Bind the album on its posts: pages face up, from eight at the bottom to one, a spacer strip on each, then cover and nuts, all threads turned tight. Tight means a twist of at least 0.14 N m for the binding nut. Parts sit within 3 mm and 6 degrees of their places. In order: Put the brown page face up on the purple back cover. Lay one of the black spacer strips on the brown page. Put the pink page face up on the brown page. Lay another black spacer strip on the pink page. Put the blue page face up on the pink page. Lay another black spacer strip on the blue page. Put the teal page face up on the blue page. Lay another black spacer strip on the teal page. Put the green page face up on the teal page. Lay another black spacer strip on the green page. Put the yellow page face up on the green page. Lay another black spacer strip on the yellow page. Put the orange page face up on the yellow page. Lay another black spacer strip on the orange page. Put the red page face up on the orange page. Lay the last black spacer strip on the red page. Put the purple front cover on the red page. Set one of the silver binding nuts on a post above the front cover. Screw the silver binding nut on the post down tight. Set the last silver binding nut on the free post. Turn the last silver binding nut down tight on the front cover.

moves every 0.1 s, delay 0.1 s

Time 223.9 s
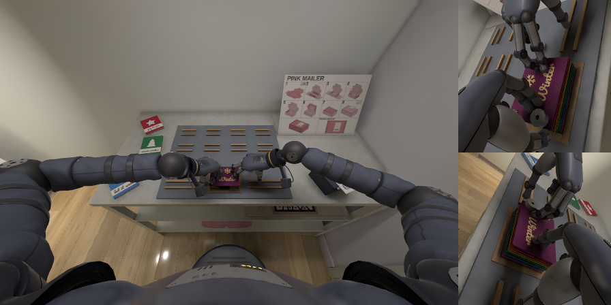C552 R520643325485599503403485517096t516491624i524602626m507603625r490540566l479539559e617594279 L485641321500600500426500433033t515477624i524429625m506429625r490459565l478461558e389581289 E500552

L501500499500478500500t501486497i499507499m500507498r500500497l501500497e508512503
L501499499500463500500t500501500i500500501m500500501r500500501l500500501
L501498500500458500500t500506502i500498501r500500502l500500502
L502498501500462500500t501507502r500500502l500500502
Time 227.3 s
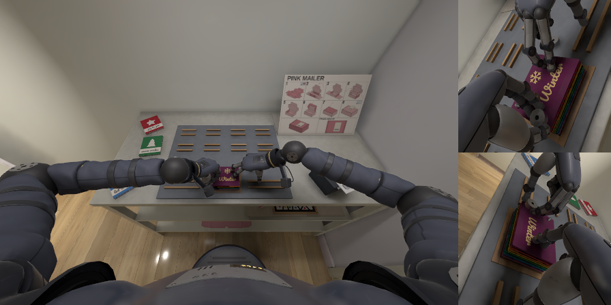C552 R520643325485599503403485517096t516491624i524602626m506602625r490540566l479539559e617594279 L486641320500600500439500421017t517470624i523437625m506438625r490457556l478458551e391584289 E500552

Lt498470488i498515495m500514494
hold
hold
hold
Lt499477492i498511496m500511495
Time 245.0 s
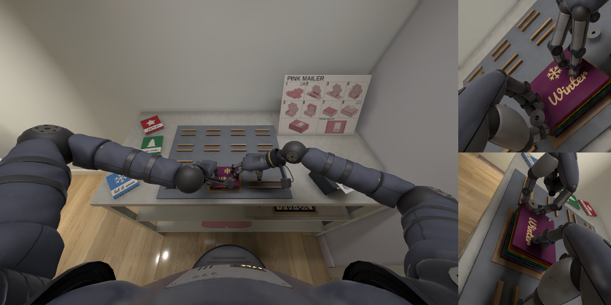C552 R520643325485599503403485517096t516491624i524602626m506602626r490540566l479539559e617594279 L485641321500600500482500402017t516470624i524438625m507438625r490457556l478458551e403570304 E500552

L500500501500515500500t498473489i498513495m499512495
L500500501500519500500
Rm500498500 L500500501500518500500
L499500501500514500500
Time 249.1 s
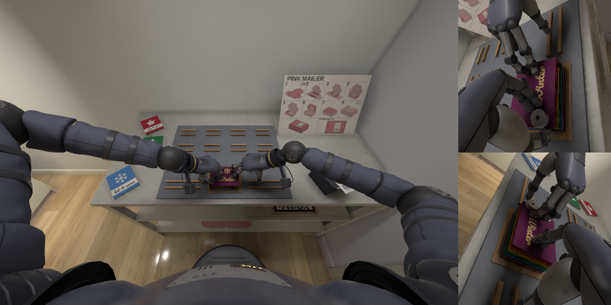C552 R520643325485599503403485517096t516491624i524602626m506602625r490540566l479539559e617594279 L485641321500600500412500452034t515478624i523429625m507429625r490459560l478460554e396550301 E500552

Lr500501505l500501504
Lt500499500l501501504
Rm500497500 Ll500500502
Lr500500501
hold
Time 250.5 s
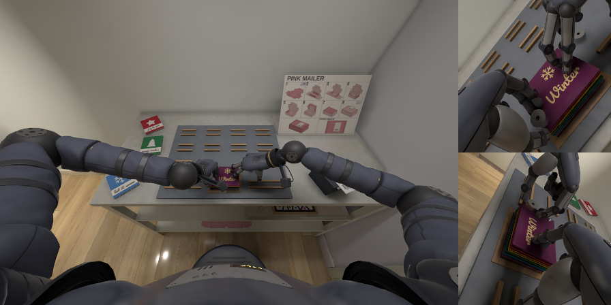C552 R520643325485599503403485517096t516491624i524602626m506602625r490540566l479539559e617594279 L485641321501600499475499403031t515476624i524430625m507430625r490460566l479461559e400570302 E500552

L500501499501475501500
L500501500500490501500
hold
L500500500500499500500
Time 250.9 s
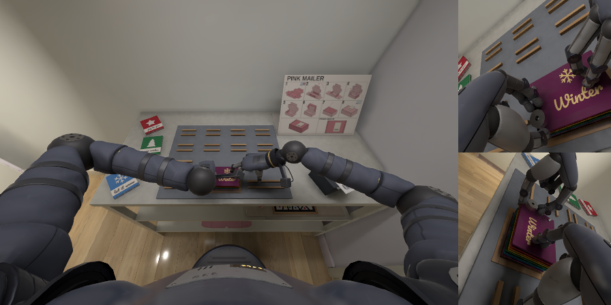C552 R520643325485599503403485517096t516491624i524602626m506603625r490540566l479539559e617594279 L485641321500600500515500401031t515476624i524430625m507430625r490460566l479461559e410578306 E500552

hold
hold
Lt500495500i500504500m500505500
L500501500500499500500t500492500i500508500m500508500
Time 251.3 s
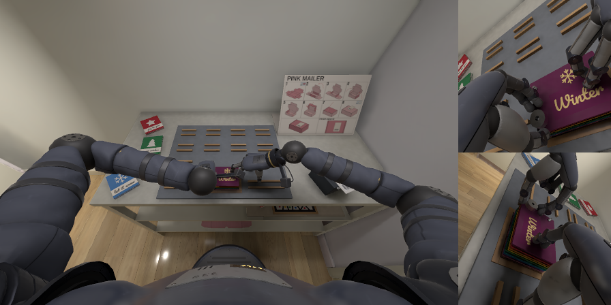C552 R520643325485599503403485517096t516491624i524602626m506602625r490540566l479539559e617594279 L485641321500600500516500401031t515476624i524430625m507430625r490460566l479461559e410578306 E500552

L500501499500498500500t501492499i500503500m499504499r500500499l500500499
Lt502483495i499506498m499507497r500500497l500500498
Lt503473489i498510496m499511494l500500497
Rm499497501 L500500501t503473489i498513496m500512495r500500497
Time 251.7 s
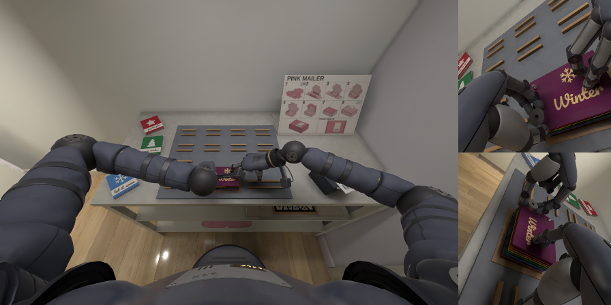C552 R520643325485599503403485517096t516491624i524602626m506602625r490540566l479539559e617594279 L485641321500600500517500402019t515469624i524435625m506435625r490460564l479461558e411579306 E500552

Lt503473489i498514496m500514495r500500497l501500498
Lr500500497l501499498
Lr500500497l500499498
L501500501500501500500t503480493i499510497m499510496r500500497l500500498
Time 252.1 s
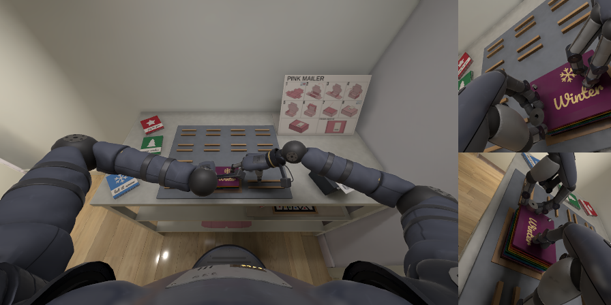C552 R520643325485599503403485517096t516491624i524602626m506602625r490540566l479539559e617594279 L485641321500600500517500402018t515469624i524436625m507436625r491460561l479460555e411579306 E500552

L500500501500505500500t503478492l500500498e498495500
L500500501499509500500t503475490i498512496m499512495r499499498l500499498e493491499
Rm500496501 L500500501499515500500t503472488i497513495m500513494l500499498
L500500501500520500500r500499499
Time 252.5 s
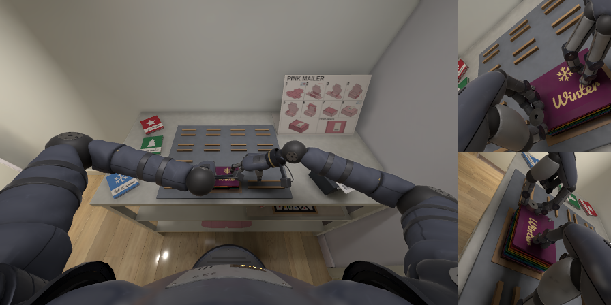C552 R520643325485599503403485517096t516491624i524602626m506603625r490540566l479539559e617594279 L485641321500600500508500400017t515469624i524436625m506437625r490460558l479459553e409577306 E500552

L500500501500522500500r500499499l500499499
L500500501500521500500t501473489m500511495l500499499e483485494
Rm501497501 L501500501500515500500
L501500501500507500500t498473489i499514495r500499499
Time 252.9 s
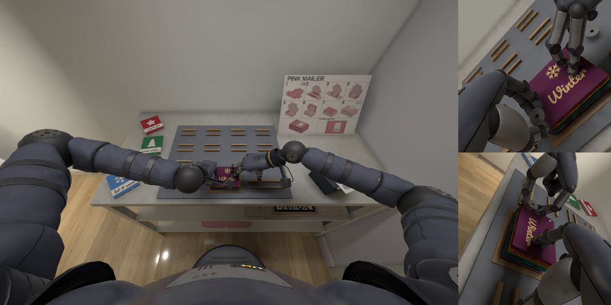C552 R520643325485599503403485517096t516491624i524602626m506602625r490540566l479539559e617594279 L485641321500600500478500402017t518469624i523436625m506438624r490459557l478458551e402572303 E500552

hold
hold
R501503500 L501499501500505499500
Rm500498500 L501499501500510499500
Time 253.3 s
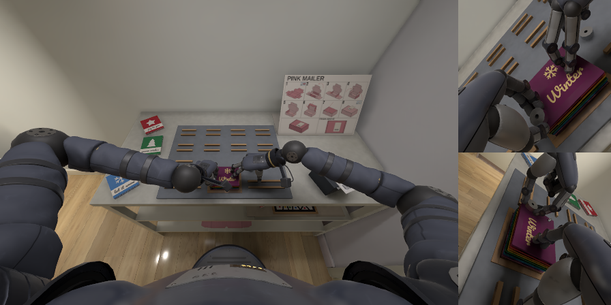C552 R520643325485599503403485517096t516491624i524602626m507602626r490540566l479539559e617594279 L485641321500600500474500403017t517469624i524436624m506438624r490458556l478458551e401570303 E500552

L501500501500515500500
L501500501500518500500
L501499501500516500500t497473489i498513496r499499500
L501499500500512500500
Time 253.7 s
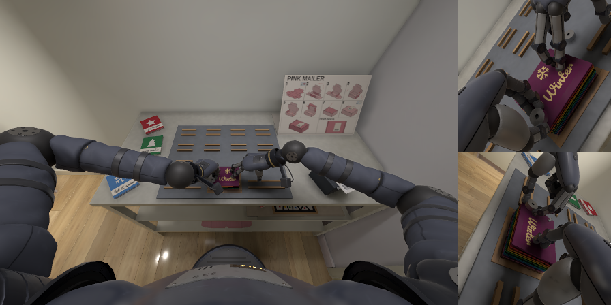C552 R520643325486599503403485517096t516491624i524602626m507602625r490540566l479539559e617594279 L485641321500600500453500412017t517469624i524436624m506438624r490458556l478458551e397568300 E500552

L501500500500507500500
hold
Rm499498501
hold
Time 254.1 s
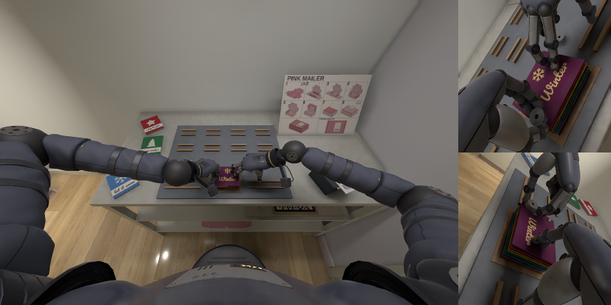C552 R520643325486599503403485517096t516491624i524602626m507602625r490540566l479539559e617594279 L485641321500600500446500416017t516468624i523436625m506437624r490457556l478458551e395566299 E500552

hold
L501500501500504500500e500494501
L501500501500510500500
Rm500499501 L501500501500516500500
L500500501500519500500
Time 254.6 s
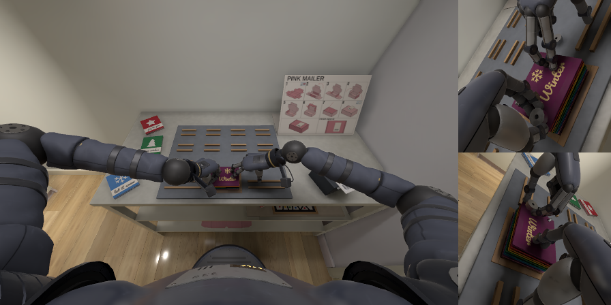C552 R520643325486599503403485517096t516491624i524602626m506602625r490540566l479539559e617594279 L485641321500600500440500420017t516469624i523436625m506437624r490457556l478458551e395564299 E500552

L500500501500519500500t497473489
L500499501499516500500
L500499501499510500500
hold
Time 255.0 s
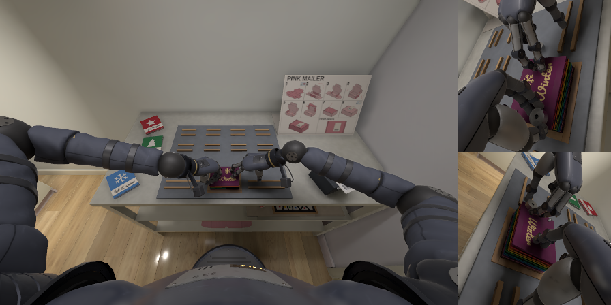C552 R520643325485599503403485517096t516491624i524602626m506603625r490540566l479539559e617594279 L485641321500600500422500438017t515468624i523436625m506437624r490457556l478458551e393558299 E500552

L501500500
hold
Rm500497501
hold
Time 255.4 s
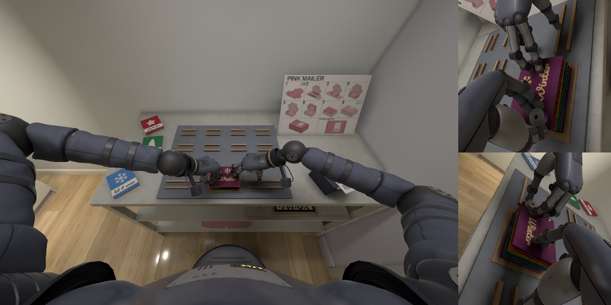C552 R520643325485599503403485517096t516491624i524602626m506603625r490540566l479539559e617594279 L485641321500600500420500440017t514469624i523436625m506437624r490457556l478458551e394557299 E500552

hold
hold
L500500501
hold
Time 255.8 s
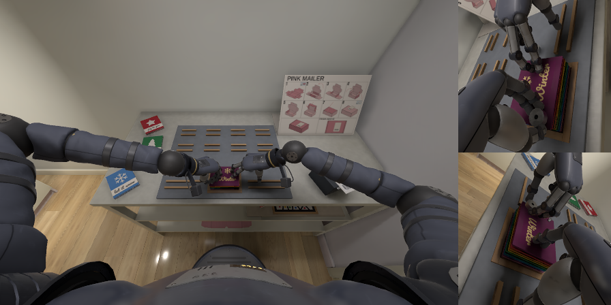C552 R520643325485599503403485517096t516491624i524602626m507603626r490540566l479539559e617594279 L485641321500600500420500440017t513468624i524436625m506436624r490457556l478458551e394557299 E500552

Lt502473489
Rm499496500
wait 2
Lt501485495i499507498m500507498
Lt500499500i500501500m500501500
Lt500501500i500499500m500499500
Rm500495501 Lt499502500i500497500m500497500
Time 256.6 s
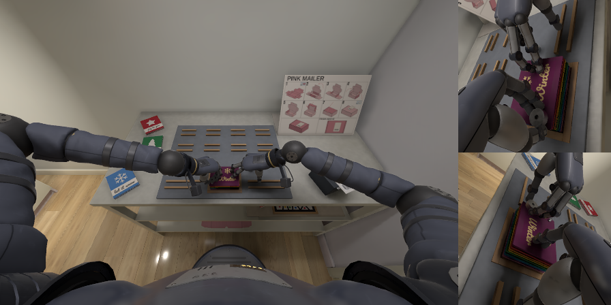C552 R520643325485599503403485517096t516491624i524602626m506603625r490540566l479539559e617594279 L485641321500600500420500440020t513470624i524436625m506436625r490457556l478458551e394557299 E500552

Lt499503500i500496500m500496500
L500500500t500506500i500494500m500494500r500501502l500501501
Lt501506500i500494500m500496500r500503503l500502504
Lt502504500r500502506l501503504
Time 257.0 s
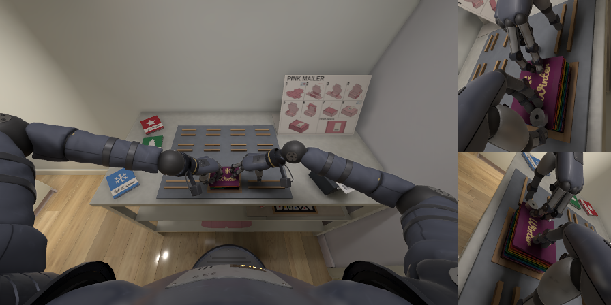C552 R520643325485599503403485517096t516491624i524602626m506603625r490540566l479539559e617594279 L485641321500600500420500440030t513475624i524430625m506430625r490458557l478459552e394557299 E500552

Li500499500r500501504l501501505
Lr500500503
Rm500494502 Lr500500502l500500503
Lr500500502
Lr500500502l500500502
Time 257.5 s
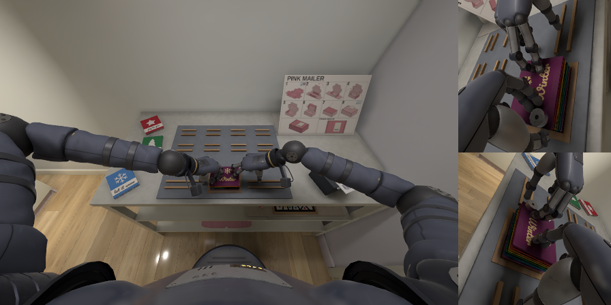C552 R520643325485599503403485517096t516491624i524602626m506603625r490540566l479539559e617594279 L485641321500600500420500440034t515477624i524428625m506429625r490460563l478461558e394557299 E500552

Li500501500r500500502
Lr500500502l501500501
L500500500500497500500t501499500i500499500
Rm500495500 L500500500500491500500t501492499i499502500m500504499r500500499l501500499
L500500500500480500500t500498500i499500500m500501500r500500501l501500500e502516500
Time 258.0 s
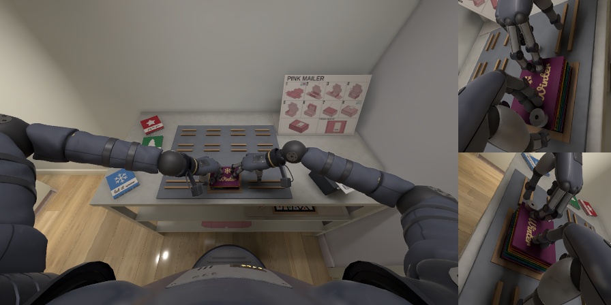C552 R520643325485599503403485517096t516491624i524602626m506602626r490540566l479539559e617594279 L485641321500600500422500438033t515477624i524428625m506429625r490460566l479461559e393558299 E500552

L500500501500464500500t501491498i499505499m500505499r500500499l500500499
L501500501500453500500t500503501i500501501m500498501r500500501l500500501e520531511
L501501500500448500500i501500501m500498501
L501500500501446501500t499506501e541531520
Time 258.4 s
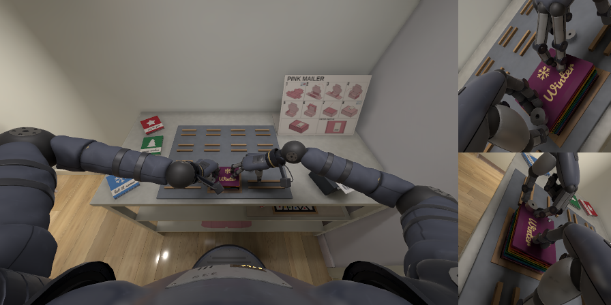C552 R520643325485599503403485517096t516491624i524602626m506602625r490540566l479539559e617594279 L485641321500600499466499406026t515473624i523431625m506432625r490460565l479461559e397568300 E500552

L501500500500446501500t500503500
Rm499495501 L501501500500449501500t500501500
L500501500500454501500e541517512
L500500500500465501500e533499513
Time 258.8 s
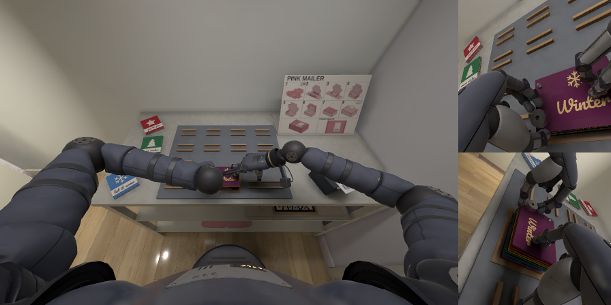C552 R520643325485599503403485517096t516491624i524602626m506602625r490540566l479539559e617594279 L485641321501600500541499409032t515477624i524430626m506430626r490460566l479461560e414582306 E500552

L500500500500481501500e519491510
hold
L500500501
hold
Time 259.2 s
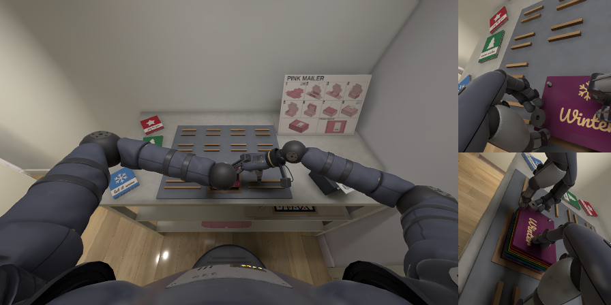C552 R520643325485599503403485517096t516491624i524602626m506602625r490540566l479539559e617594279 L485641321500600500562500422031t515477624i524430626m506430626r490460566l479461560e423580310 E500552

Rm500495501 L500500500500500500500
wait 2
L501500501t500492500i500506500m500505500e503493503
L502500501t500489500e505491504
Lt500495500i500506500m500506500e504491504
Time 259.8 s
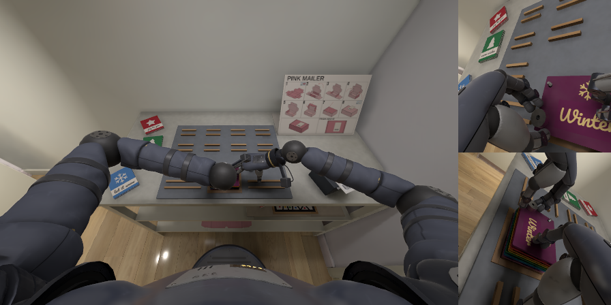C552 R520643325485599503403485517096t516491624i524602626m506602625r490540566l479539559e617594279 L485641321500600500562500422029t515475624i524431626m506431626r490460566l479461560e423579311 E500552

L501500500t500501500i500506500m500506500
Lt501497499i499502499m500501499e502495502
Lt502485496i499506498m500505498r500500499l500500499
Lt503473491i498511496m499510495r500500497l501500497
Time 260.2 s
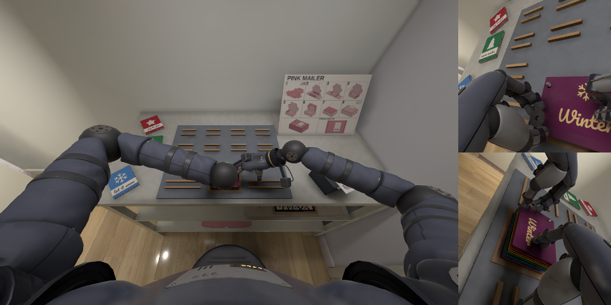C552 R520642325485599503403485517096t516491624i524602626m506602625r490540566l479539559e617594279 L486640321500600500562500422021t514472625i524437626m506436626r490460566l479461560e424576312 E500552

Lt504467486i497516494m499514493
Lt504469487r500500497
Lm500515493r500500497l501500497
L500500501500505500500e499490502
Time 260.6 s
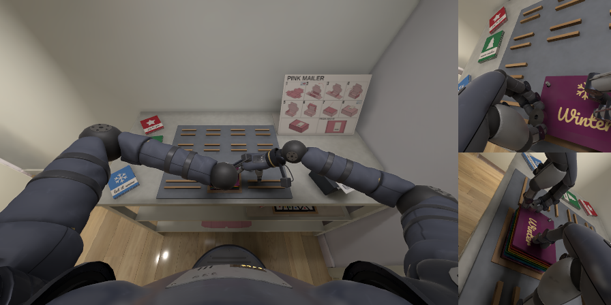C552 R520642325485599503403485517096t516491624i524602626m506602625r490540566l479539559e617594279 L486641321500600500562500422017t514468624i524437625m506436625r490460563l479461557e424576312 E500552

L500500501500511500500m499514494r500500497e497480504
L500499501500518500500r500499497l500500498
L500499501500523500500
Rm500496501 L500500501500525500500i498516494r500499497l500500498e483485497
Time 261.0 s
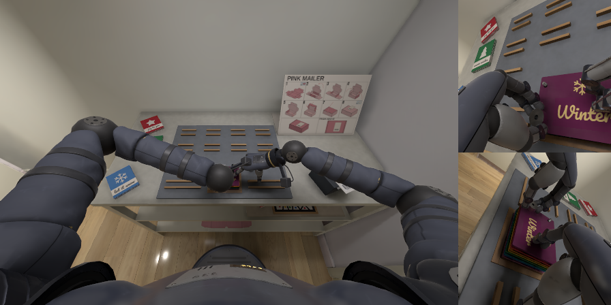C552 R520643325485599503403485517096t516491624i524602626m506602625r490540566l479539559e617594280 L486641321500600500549500413017t515468624i523437625m505437625r490460560l479461554e423570313 E500552

L500500501500524500500
L501499501500519500500e484493495
L501500501500512500500t498470487i498517494m501511495r500499499l500499499
L501500501500506500500
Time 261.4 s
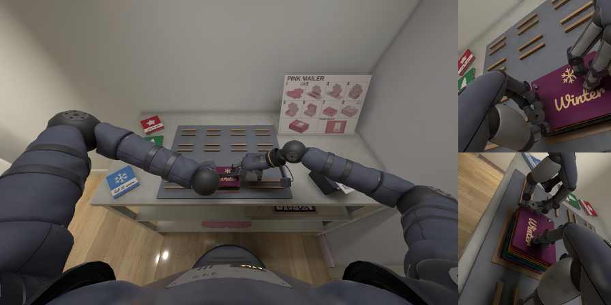C552 R520643325485599503403485517096t516491624i524602626m506602625r490540566l479539559e617594279 L486641321500600500518500402016t519468624i523436625m505438624r490459557l479461552e416566311 E500552

hold
Lt496470487r499499499l500499499
hold
hold
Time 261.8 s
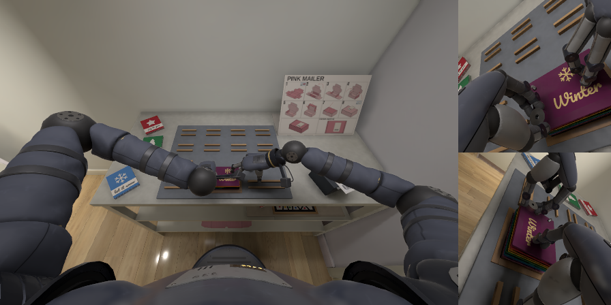C552 R520643325485599503403485517096t516491624i524602626m506602625r490540566l479539559e617594279 L486641321500600500513500401016t518468624i524437625m506438625r490458556l478459551e415566311 E500552

L501500501500505500500
L501500501500510500500
Rm499497501 L501500501500515500500
L500500501500517500500
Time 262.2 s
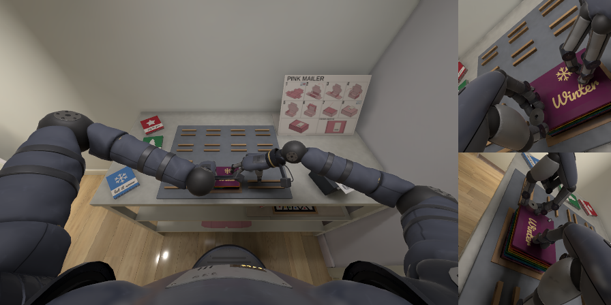C552 R520643325485599503403485517096t516491624i524602626m506602625r490540566l479539559e617594279 L486641321500600500506500400016t516468624i524437625m506437625r490458556l478459551e413565310 E500552

L500500501500512499500t497470487i498516494r500499500l500499500
hold
L501500501500501500500
hold
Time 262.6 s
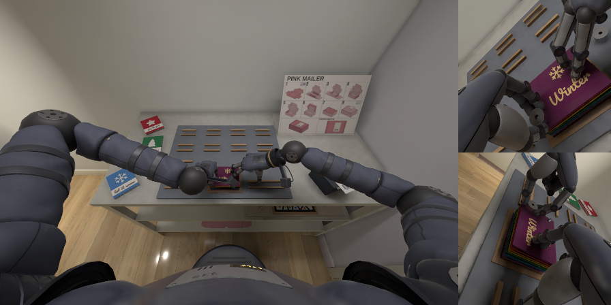C552 R520643325485599503403485517096t516491624i524602626m506602625r490540566l479539559e617594279 L486641321500600500490500401016t515468624i525437625m506437625r490457556l478458551e409563308 E500552

hold
hold
Rm500497500
hold
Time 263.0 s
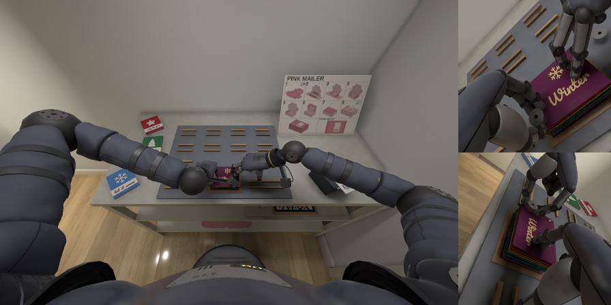C552 R520643325485599503403485517096t516491624i524602626m506602626r490540566l479539559e617594279 L486641321500600500490500401016t513468624i525438625m506436625r490457556l478458551e409563309 E500552

hold
Lt501471488i497514495m500514494
Rm501497501
hold
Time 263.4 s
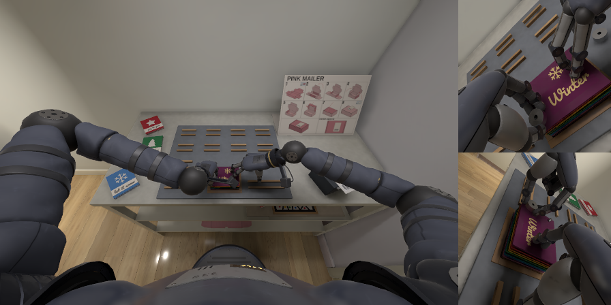C552 R520643325485599503403485517096t516491624i524602626m506602625r490540566l479539559e617594279 L486641321500600500490500401016t512468624i525438625m506436625r490457556l478458551e409563309 E500552

hold
Lt503471488
hold
hold
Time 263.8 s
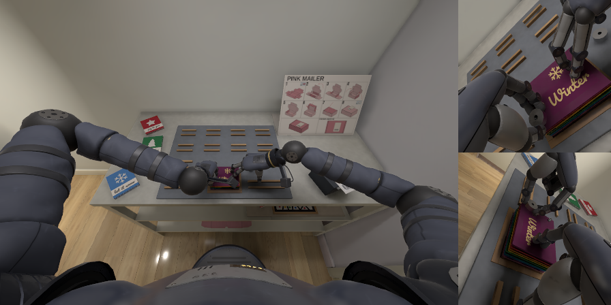C552 R520643325485599503403485517096t516491624i524602626m507603625r490540566l479539559e617594279 L486641321500600500490500401016t512468624i525438625m507436625r490457556l478458551e409563309 E500552

hold
Rm500496501 L500499501500505500500
L500499501500512500500
L500500501500518500500t504471488e486488494
Rm499496501 L500500501500523500500
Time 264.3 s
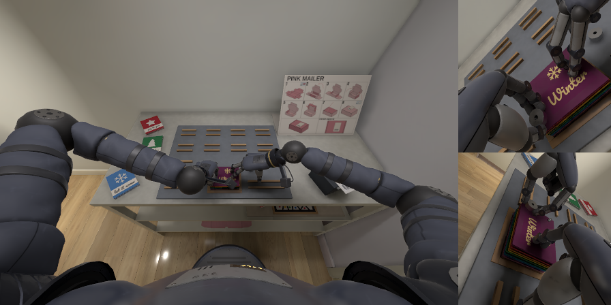C552 R520643325485599503403485517096t516491624i524602626m507602625r490540566l479539559e617594279 L486641321500600500482500402016t513469624i525438625m507436625r490457556l478458551e407562308 E500552

L500500501500524500500
L501500501500522500500e488486494
L501499501499514500500
L501499501499506500500t499471488m499511495
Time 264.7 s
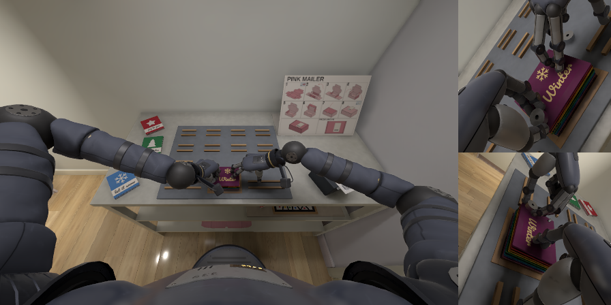C552 R520643325485599503403485517096t516491624i524602626m506602625r490540566l479539559e617594279 L486641321499600501452500412016t517469624i525438625m506438625r490457556l478458551e402556305 E500552

Rm500497501
L501500500
Lt497470488
Rm500497501
L501500500500501499500
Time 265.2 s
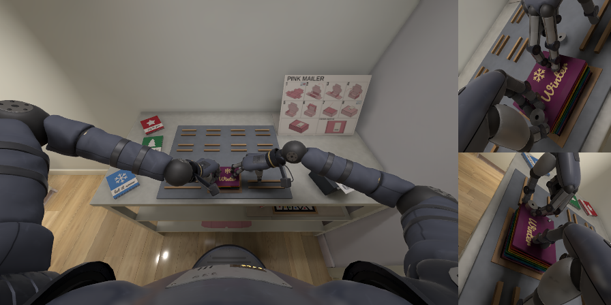C552 R520643325485599503403485517096t516491624i524602626m506602625r490540566l479539559e617594279 L486641321499600500447499415016t517469624i525437625m505438624r490457556l478458551e401555304 E500552

L501500500500506499500
L501500500500511500500t496471488
L501500501500517500500e493494495
L501500501500522500500e492493494
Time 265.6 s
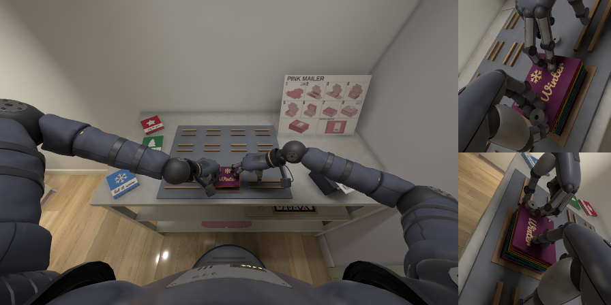C552 R520643325485599503403485517096t516491624i524602626m506602625r490540566l479539559e617594279 L486641321500600500438500421016t516469624i525438625m505438625r490457556l478458551e400554304 E500552

L501499501500522500500e493492495
L501500501500518500500
L501500501500511500500e499496499
hold
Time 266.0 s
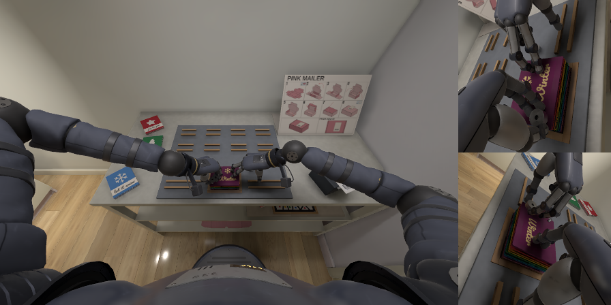C552 R520642325485599503403485517096t516491624i524602626m506602625r490540566l479539559e618594279 L486641321500600500419500441016t516469624i525438625m505438625r490457556l478458551e398550302 E500552

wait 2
Rm500498501 Lt497478492i497511497m501508497
Lt499492498i499504499m500503499
Lt500501500i500499500m500499500
Lt500502500i501498500m500498500
Lt500502500i500497500m500496500
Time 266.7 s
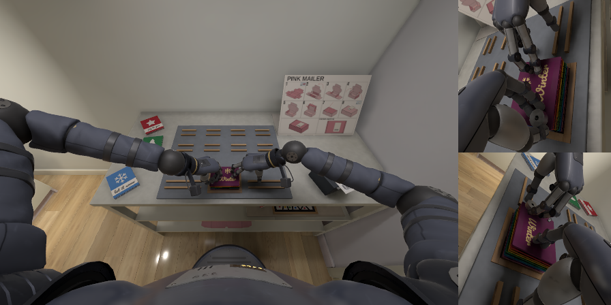C552 R520643325485599503403485517096t516491624i524602626m506602626r490540566l479539559e617594279 L486641321500600500418500443019t516471625i524437625m505437625r490457556l478458551e397551302 E500552

Lt499503500i500496500m500496500
Lt499507499i500494500m500494500r500502504l501502503
Lt499506499i500495500m501496500r500501503l501503504
Rm499497500 Lt500503500i499497500m501497500r500502507l500501504
